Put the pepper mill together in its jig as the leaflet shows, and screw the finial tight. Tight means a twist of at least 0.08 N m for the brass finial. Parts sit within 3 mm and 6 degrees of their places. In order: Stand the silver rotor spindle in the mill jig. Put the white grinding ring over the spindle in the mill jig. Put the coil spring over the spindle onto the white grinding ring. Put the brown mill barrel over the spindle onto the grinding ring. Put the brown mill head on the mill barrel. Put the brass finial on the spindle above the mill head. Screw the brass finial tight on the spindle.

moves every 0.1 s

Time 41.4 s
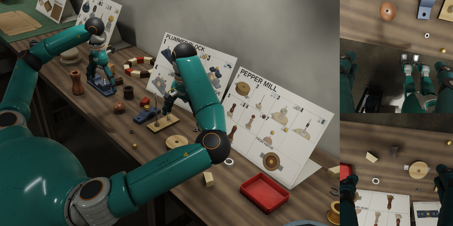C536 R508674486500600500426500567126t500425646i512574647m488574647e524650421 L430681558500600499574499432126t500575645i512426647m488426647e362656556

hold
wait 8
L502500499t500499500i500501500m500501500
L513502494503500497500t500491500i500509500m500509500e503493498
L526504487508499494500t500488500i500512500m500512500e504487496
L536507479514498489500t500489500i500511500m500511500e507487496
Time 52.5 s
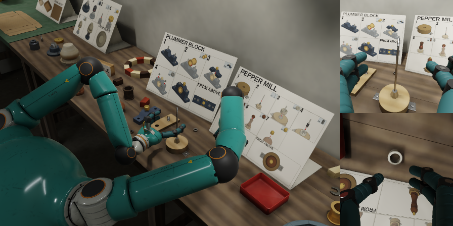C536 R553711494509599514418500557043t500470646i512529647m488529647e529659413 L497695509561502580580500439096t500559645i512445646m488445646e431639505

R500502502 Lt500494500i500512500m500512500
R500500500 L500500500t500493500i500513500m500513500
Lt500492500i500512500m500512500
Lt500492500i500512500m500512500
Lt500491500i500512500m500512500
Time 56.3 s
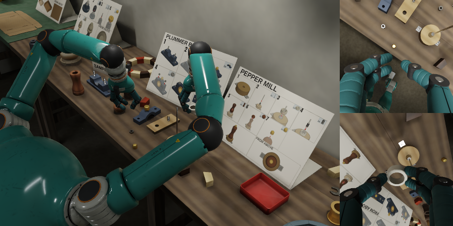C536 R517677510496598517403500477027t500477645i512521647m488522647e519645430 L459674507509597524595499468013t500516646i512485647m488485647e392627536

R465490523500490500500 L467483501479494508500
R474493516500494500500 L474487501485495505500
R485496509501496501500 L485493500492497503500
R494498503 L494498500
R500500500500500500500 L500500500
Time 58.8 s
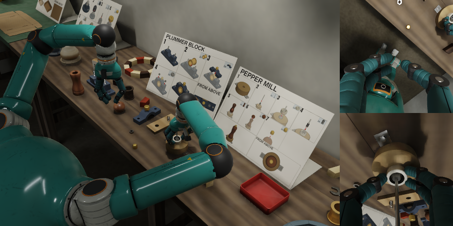C536 R505721517488593534406500466028t500477645i512521647m488522647e528666424 L447668507500600500597500475013t500516646i512485647m488485647e383630541

Rt500499500i500501500m500501500
R500498500t500498500i500502500m500502500
Rt500497500i500503500m500503500
Rt500496500i500505500m500505500
Rt500495500i500507500m500506500
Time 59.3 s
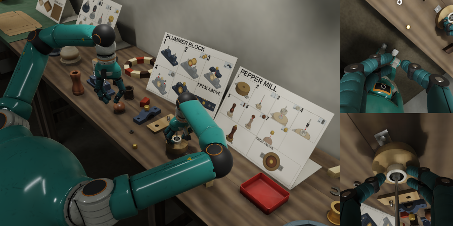C536 R505720517488593534406500466037t500472646i512525647m488526647e528666424 L447668507500600500597500475013t500516646i512485647m488485647e383630541

hold
hold
R502491495
R504481489
R506472485
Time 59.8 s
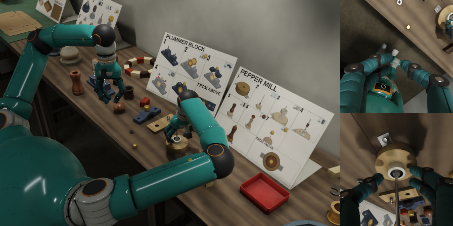C536 R506715514488593534406500466044t500469646i512530647m488530647e528664422 L447668507500600500597500475013t500516646i512485647m488485647e383630541

R506469483
R505472485
R504481490
R502490495
hold
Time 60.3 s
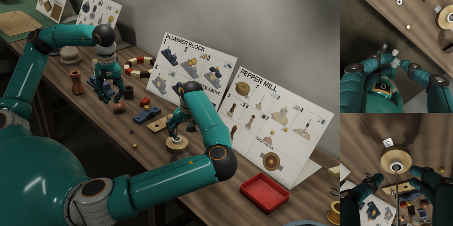C536 R508704508488593534406500466044t500469646i512530647m488530647e529659415 L447668507500600500597500475013t500516646i512485647m488485647e383630541

hold
hold
B504498496
B514492486
B527483473
B537477463
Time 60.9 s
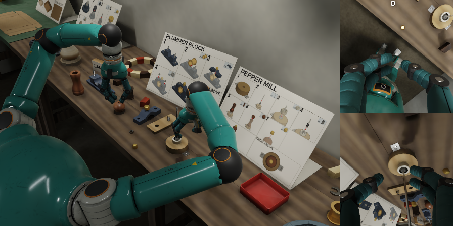C536 R517703505490593534405500470044t500469646i512530647m488530647e535659412 L456667506501600500596499471013t500516646i512485647m488485647e395630543

R506503500 B539476461
B534479466
B522486478
hold
hold
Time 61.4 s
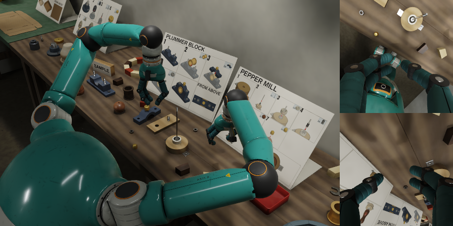C536 R544705496492593535402499480044t500469646i512530647m488530647e550659402 L484668504500600500592501462013t500516646i512485647m488485647e424630547

hold
hold
hold
hold
hold
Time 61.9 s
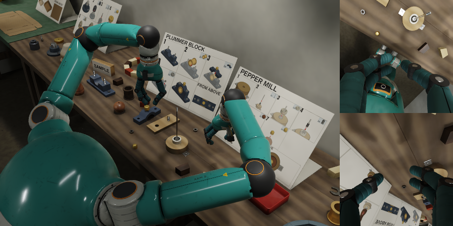C536 R542704496492593535402500480044t500469646i512530647m488530647e549659402 L482668504500600500592500462013t500516646i512485647m488485647e423630547

L502505511499498500500
L507512523499496500500
L511523534498494501500
L513531540497492501500
L513536542497490501500
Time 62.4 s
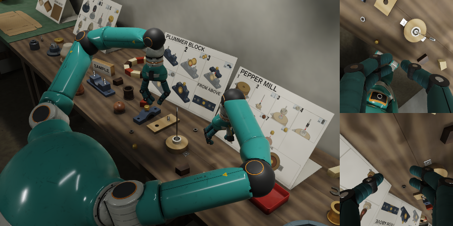C536 R542704496492593535402500480044t500469646i512530647m488530647e549659402 L486677517499600497595500470013t500516646i512485647m488485647e421637552

L512539541497490500500
L512539541497489500500e494520512
L512539542497489500500e497519510
L512538542497488500500e498519509
L511537542497488500500
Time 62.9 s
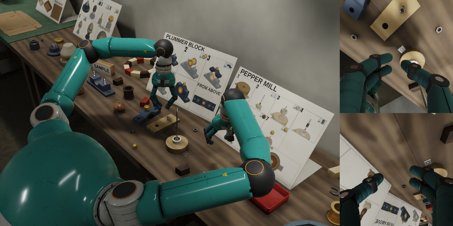C536 R542704496493593535402500480044t500469646i512530647m488530647e549659402 L493698540499600491600500491013t500516646i512485647m488485647e420648559

L511535540496488500500
L510531536496489500500
L507524528498491500500
L505518519499493499500
L502509510
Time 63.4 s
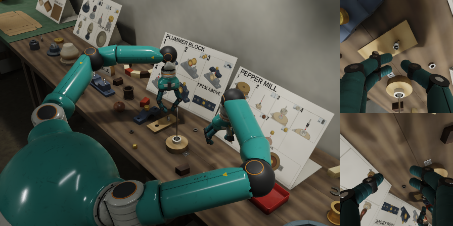C536 R542704496493593535402500480044t500469646i512530647m488530647e549659402 L498713557501599485600500509013t500516646i512485647m488485647e422658561

L500503503500499500500
hold
hold
hold
L501506503
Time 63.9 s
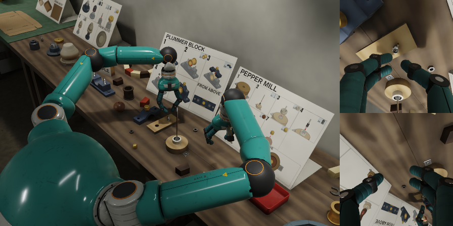C536 R542704496493593535402500480044t500469646i512530647m488530647e549659402 L498714558501599485599500510013t500516646i512485647m488485647e422658562

L501514505
L500518504
L500518502
L500515500
L500512500t500495500i500504500m500504500
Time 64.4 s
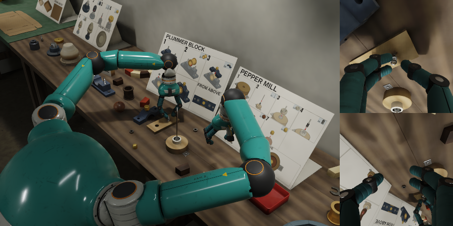C536 R542704496492593535402500480044t500469646i512530647m488530647e549659402 L498723560501599485599500510013t500516646i512485647m488485647e422662562

L500507500t500494500i500505500m500505500
Lt500494500i500505500m500505500
L500501500t500494500i500505500m500505500
Lt500494500i500505500m500505500
L500501500t500499500i500506500m500501500
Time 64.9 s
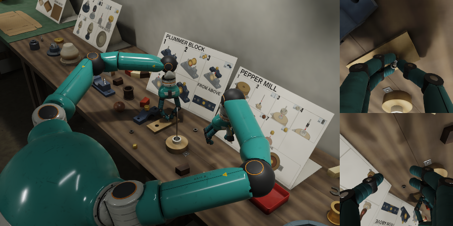C536 R542704496493593535402500480044t500469646i512530647m488530647e549659402 L498725560502599485599500510001t500509646i512491647m488490647e422663563

Lt500497498i500502499m500503498
Li500500499
Li500498499
L500498500m500502499
L500488500500499500500
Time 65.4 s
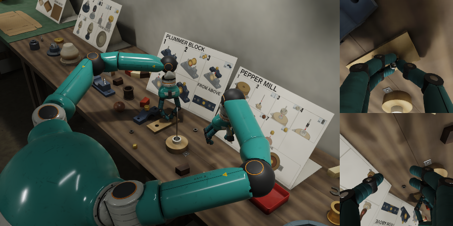C536 R542704496492593535402500480044t500469646i512530647m488530647e549659402 L498725560501599485599500510000t500508645i512492646m488490647e422663563

L501476497500497499500
L503466487500490499500t500498499i500501499
L504460477500483500500
L506456471499481501500e501473491
L506454468499482501500e503474490
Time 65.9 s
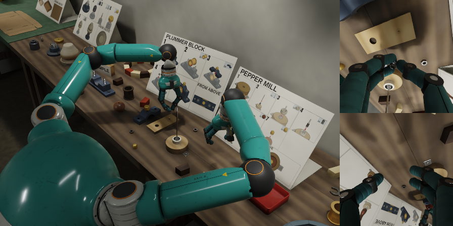C536 R542704496492593535402500480044t500469646i512530647m488530647e549660402 L500706551506599485595499532000t500508645i512492646m488490647e421653560

L506454467500484500500e504475489
L507453467500485500500
L507455466499485500500
L508458464499485500500
L507467462499487500500
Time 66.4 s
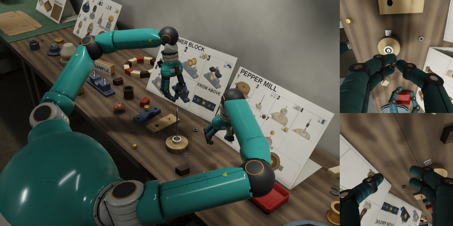C536 R542704496492593535402500480044t500469646i512530647m488530647e549659402 L503681532510599487581500558000t500508645i512492646m488490647e425640553

L508476462500489500500
L507489468500493500500
L505498476500496500500
L502501488
L501501497
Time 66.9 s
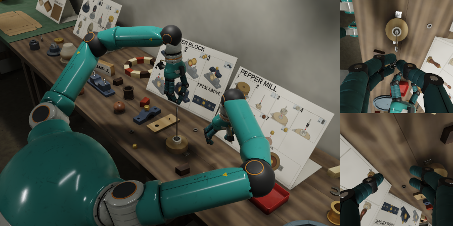C536 R542704496492593535402500480044t500469646i512530647m488530647e549659402 L506675517512599488574499568000t500508645i512492646m488490647e430635547

L500500500499500500500
hold
L500501501
L499506505
L498511508
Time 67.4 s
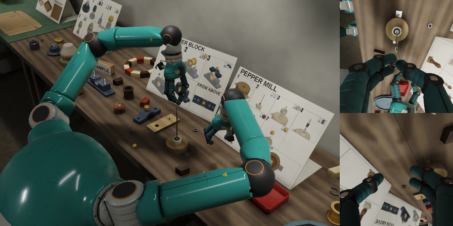C536 R542704496493593535402500480044t500469646i512530647m488530647e549659402 L506676518512598487574500568000t500508645i512492646m488490647e429636548

L498513506
L499512502
L500515500
L501518500500500499500
L500520500498500497500e493506507
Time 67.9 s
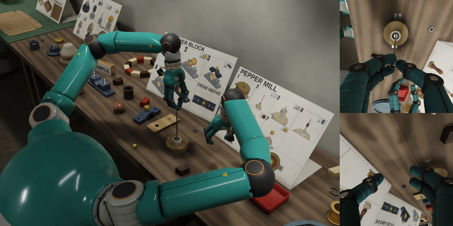C536 R542704496492593535402500480044t500469646i512530647m488530647e549659402 L506684519512598487574500568000t500508645i512492646m488490647e428639551

L499523501495500495500
L499526501492500493500
L499528501491500492500
L499533501493500493500
L500539501496500496500
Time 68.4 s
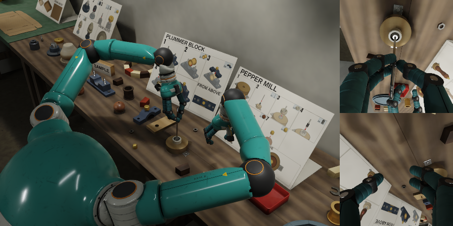C536 R542704496492593535402500480044t500469646i512530647m488530647e549659402 L506699520523594475574499568000t500508645i512492646m488490647e421648558

L500539500
L500534500i500500501m500504499
L500527500
L500520500e501504501
L500511500
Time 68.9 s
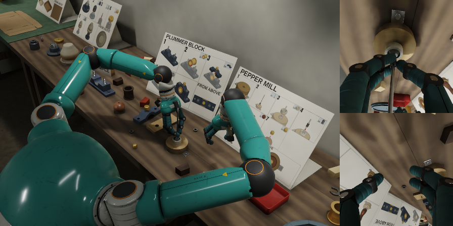C536 R542704496493593535402500480044t500469646i512530647m488530647e549659402 L506716520524593474574500568000t500508645i512492646m488490647e421655561

hold
hold
Lt500499500m500502499
L501499499m500501500
Lt500501500i500499500m500499500
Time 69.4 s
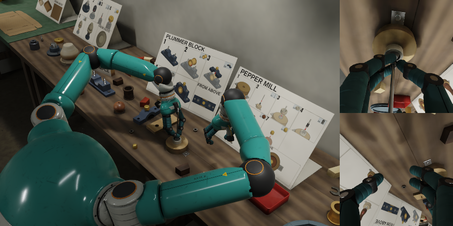C536 R542704496493593535402500480044t500469646i512530647m488530647e549659402 L506717520524594474574500568001t500509646i512492646m488490647e421655561

L501499500t500502500i500498500m500498500
L500499500t500504500i500496500m500496500
Lt500505500i500495500m500495500
Lt500508500i500490500m500492499
Lt500507500i500492500m500495499
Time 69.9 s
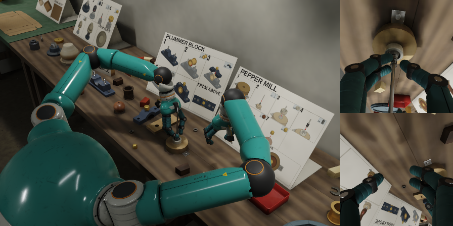C536 R542704496492593535402500480044t500469646i512530647m488530647e549659402 L506717520524593474574499568015t500516646i512485646m488483647e421655561

Li500495500
Li500499500
hold
hold
L495488505m500501500
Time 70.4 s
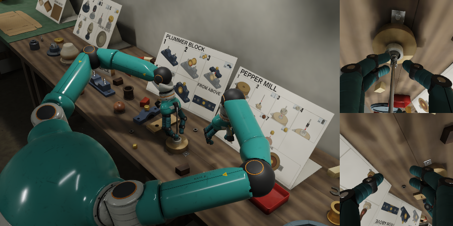C536 R542704496492593535402500480044t500469646i512530647m488530647e549659402 L505716520524594474574500568020t500519646i512482646m488481646e421655561

L490475511t500505500i500496500m500496500
L485465515500499500500t500513500i500487500m500488500
L481461519500497500500t500518500i500482500m500482500
L474470526501488502500
L467484531502478503500m500491500
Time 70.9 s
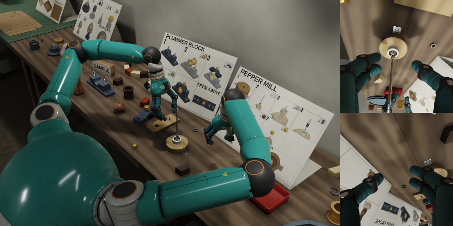C536 R542704496492593535402500480044t500469646i512530647m488530647e549659402 L495699531526594478564500577053t500536646i512465646m488465646e408649562

L460495536503473504500
L456500539503472504500e453497499
L455502540502473505500e453499497
L455502539501475505500
L455503539501476504500
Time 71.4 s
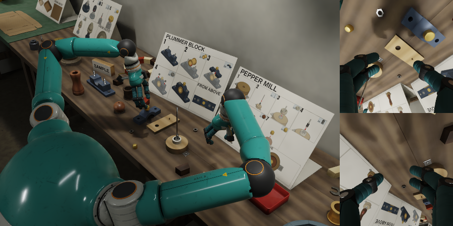C536 R542704496492593535402500480044t500469646i512530647m488530647e549659402 L471699553526596495519500598057t500538646i512464646m488463646e383649562

L455502538501476504500
L454500538500477504500
L454499538500478504500
L453499539500479504500
L453499538500480504500
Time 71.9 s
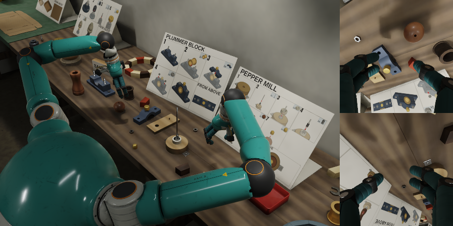C536 R542704496492593535402500480044t500469646i512530647m488530647e549659402 L445699575520598504477500597057t500538646i512464646m488463646e362654557

L453498538499480504500
L453497537499481504500
L452497537499482503500
L452496537499483503500
L453496537499484503500e489506494
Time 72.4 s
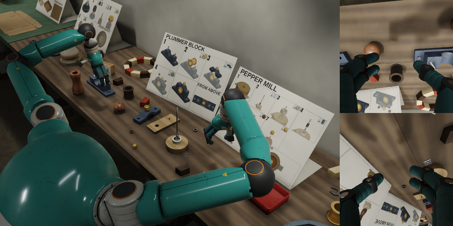C536 R542704496492593535402500480044t500469646i512530647m488530647e549659402 L419698596512599507445501584057t500538646i512464646m488463646e351657551

L453496537499484502500e493506497
L453496537499485502500
L454496537499487502500
L456497535499489502500
L460497533499490502500
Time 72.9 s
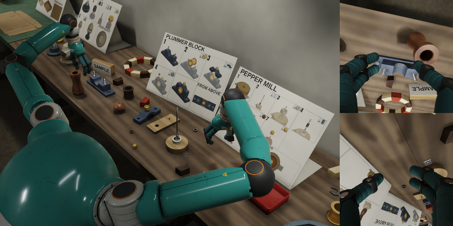C536 R542704496493593535402500480044t500469646i512530647m488530647e549659402 L393696616507600507426501567057t500538646i512464646m488463646e350658551

L469498526500493502500
L479499518500496501500
L490499509
L497500503501499501500
hold
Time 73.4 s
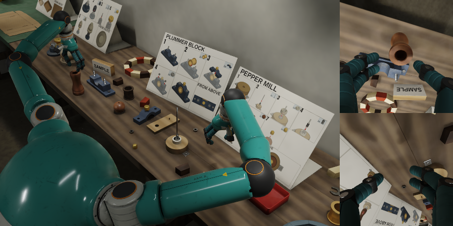C536 R542704496493593535402500480044t500469646i512530647m488530647e549659402 L385695623506600507422500563057t500538646i512464646m488463646e353657553

hold
L498509504
L495519506
L496523505
L498522502
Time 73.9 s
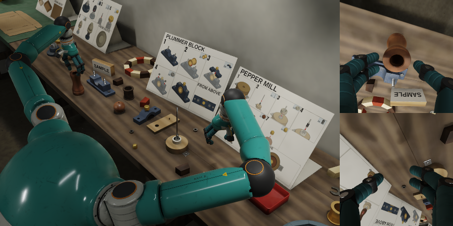C536 R542704496493593535402500480044t500469646i512530647m488530647e549659402 L384703625505600507422500563057t500538646i512464646m488463646e352658552

L499519501
L500514500500500499500t500496500i500504500m500504500
L501509500t500495500i500505500m500505500
Lt500495500
L500501500t500495500i500505500m500505500
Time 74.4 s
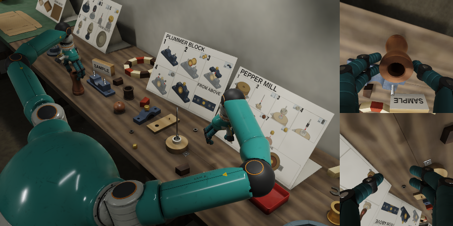C536 R542704496492593535402500480044t500469646i512530647m488530647e549659402 L384709625506600507422500563048t500533646i512468646m488468646e351658552

L500501500t500495500i500505500m500505500
Lt500494500i500505500m500505500
Lt500500499i500499500m500505500
Lt500498499i500501500m500501500
Lt500493498i500505499m500504499
L501498500500501500500t500487497i500509498m500507498
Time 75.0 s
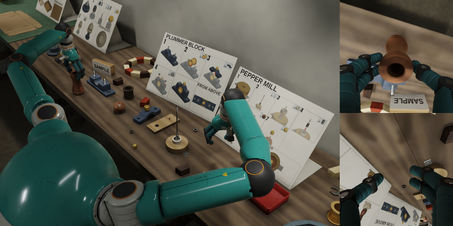C536 R542704496492593535402500480044t500469646i512530647m488530647e549659402 L384709625506600507422500563042t500531645i512470647m488471647e351658552

L503487498500504500500t500485497i500511498m500510498
L507474494500507500500
L518466485500514501500m500510498
L531464475500519501500
L539466469500521500500
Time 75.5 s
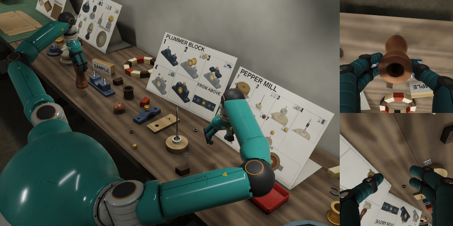C536 R542704496493593535402500480044t500469646i512530647m488530647e549659402 L394693617507600506439500579041t500529645i512470647m488472647e352657552

L542471466500521500500
L544475464500520500500
L544477463499519500500
L545479463499519500500
L545480463500519500500
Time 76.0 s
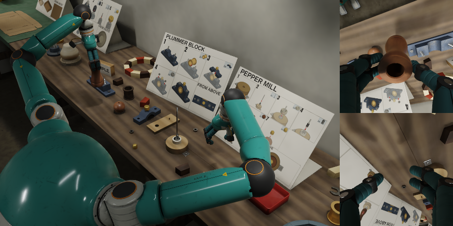C536 R542704496493593535402500480044t500469646i512530647m488530647e549659402 L418680596509600503473499596041t500529645i512470647m488472647e357655554

L545481462500518500500e522490508
L545482462499518500500e524486507
L546481462499518500500
L546483461499518500500
L546484461499517500500
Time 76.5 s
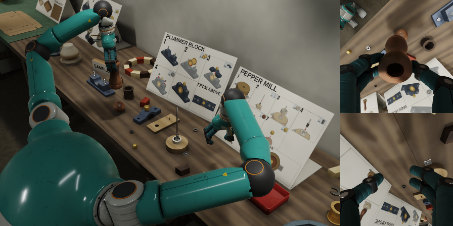C536 R542704496493593535402500480044t500469646i512530647m488530647e549659402 L443670575508600500507500600041t500529645i512470647m488472647e371648558

L546484461500517500500
L545485461500517499500
L545486461499517499500e539482498
L545486461499517500500
L545486460500517500500
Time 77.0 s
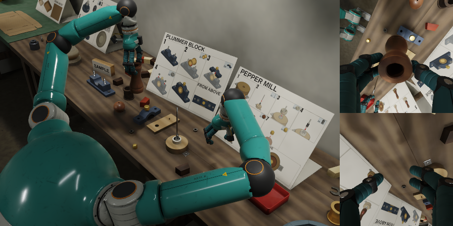C536 R542704496493593535402500480044t500469646i512530647m488530647e549659402 L468662552508600497538500592041t500529645i512470647m488471647e393638558

L546487460500517500500
L546488460499516499500
L545489460499516499500e547486482
L545490460500516500500e547487477
L544491461500515500500
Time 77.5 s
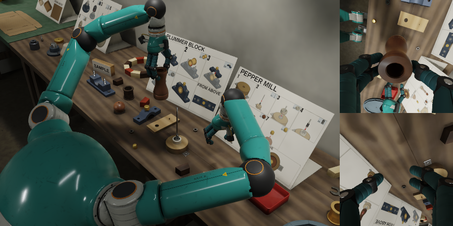C536 R542704496493593535402500480044t500469646i512530647m488530647e549659402 L493656530506600495564500577041t500529645i512470647m488471647e420631549

L540494465500513499500
L531497473500510499500
L521499481499507499500
L511499490
L503500498500501500500
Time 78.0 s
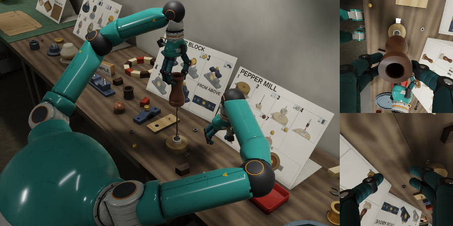C536 R542704496493593535402500480044t500469646i512530647m488530647e549659402 L505655518506600493574500567041t500529645i512470647m488472647e436630539

hold
hold
L500500500
hold
L501505500
L501514500
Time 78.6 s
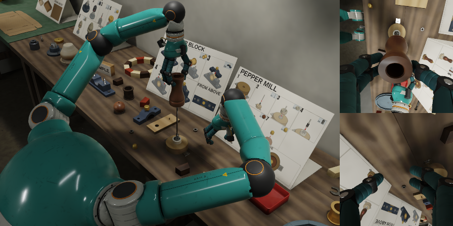C536 R542704496493593535402500480044t500469646i512530647m488530647e549660402 L505656518506600494574500567041t500529645i512470647m488471647e436630539

L501526500
L501538500
L500544500499500500500
L500546500e494516515
L500546500
